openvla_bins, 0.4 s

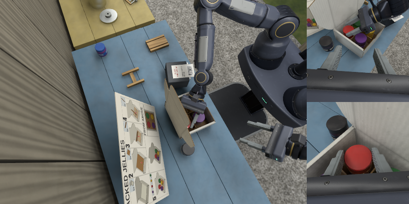R 151 98 802, -30 91 30, -93 -35 14, 55. L 344 111 623, -69 -22 69, 53 -80 27, 63. Base. Camera 861, -1 -33 -94

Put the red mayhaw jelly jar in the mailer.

127 127 125 128 128 128 152 82 147 114 120 147 163 67 128 128 128
